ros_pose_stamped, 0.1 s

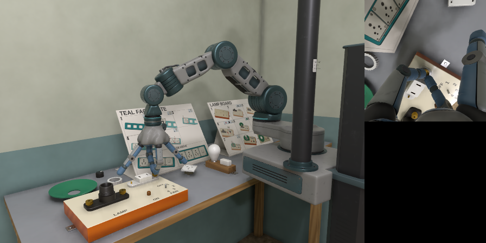R 295 459 73, 0 0 -100, -100 1 0, 2, tips 0 -10 155, 119 0 143, 0 10 155, -121 0 141. Base. Camera -506 765 374, 88 -46 -15, -47 -88 -2
pose: {position: {x: 0.2950, y: 0.4590, z: 0.0733}, orientation: {x: -0.703, y: 0.711, z: 0.001, w: 0.000}}
gripper: {position: 0.0018}
thumb: {thumb_x: 0.0000, thumb_y: -0.0103, thumb_z: 0.1553}
index: {index_x: 0.1186, index_y: 0.0000, index_z: 0.1430}
middle: {middle_x: 0.0000, middle_y: 0.0105, middle_z: 0.1554}
ring: {ring_x: -0.1206, ring_y: 0.0000, ring_z: 0.1413}
base: {forward: 0.0000, left: 0.0000, turn_left: 0.000}

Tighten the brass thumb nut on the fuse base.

pose: {position: {x: 0.2953, y: 0.4577, z: 0.0672}, orientation: {x: -0.700, y: 0.714, z: 0.001, w: 0.000}}
gripper: {position: 0.0001}
thumb: {thumb_x: 0.0000, thumb_y: -0.0053, thumb_z: 0.1533}
index: {index_x: 0.1189, index_y: 0.0000, index_z: 0.1429}
middle: {middle_x: 0.0000, middle_y: 0.0025, middle_z: 0.1514}
ring: {ring_x: -0.1186, ring_y: 0.0000, ring_z: 0.1433}
